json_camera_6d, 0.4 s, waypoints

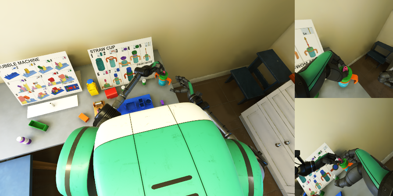R 171 -88 1008, -88 -25 39, 41 -81 41, 81, tips 15 -1 124, 21 95 125, 4 95 125, -13 95 122, -27 93 108. L 108 -175 1096, 64 37 67, -8 90 -43, 3, tips 15 -35 124, 16 -60 125, 6 -45 62, -10 -43 56, -22 -42 51. Base. Camera 1849, 0 -44 -90
{"right": {"position": [0.171, -0.088, 1.008], "rotation": [-0.215, -0.524, -0.824, 0.414, -0.813, 0.410], "gripper": 0.081, "thumb": [0.015, -0.001, 0.124], "index": [0.021, 0.095, 0.125], "middle": [0.004, 0.095, 0.125], "ring": [-0.013, 0.095, 0.122], "little": [-0.027, 0.093, 0.108]}, "left": {"position": [0.108, -0.175, 1.096], "rotation": [0.765, -0.220, -0.605, -0.076, 0.902, -0.425], "gripper": 0.003, "thumb": [0.015, -0.035, 0.124], "index": [0.016, -0.060, 0.125], "middle": [0.006, -0.045, 0.062], "ring": [-0.010, -0.043, 0.056], "little": [-0.022, -0.042, 0.051]}, "base": [0.000, 0.000, 0.000]}

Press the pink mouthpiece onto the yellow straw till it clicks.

{"right": {"position": [0.171, -0.088, 1.008], "rotation": [-0.215, -0.524, -0.824, 0.414, -0.813, 0.409], "gripper": 0.082, "thumb": [0.015, -0.001, 0.124], "index": [0.021, 0.095, 0.125], "middle": [0.004, 0.095, 0.125], "ring": [-0.013, 0.096, 0.122], "little": [-0.028, 0.096, 0.107]}, "left": {"position": [0.108, -0.176, 1.092], "rotation": [0.766, -0.220, -0.604, -0.076, 0.902, -0.426], "gripper": 0.000, "thumb": [0.016, -0.055, 0.117], "index": [0.019, -0.042, 0.118], "middle": [0.006, -0.044, 0.063], "ring": [-0.010, -0.044, 0.056], "little": [-0.022, -0.042, 0.051]}, "base": [0.000, 0.000, 0.000]}
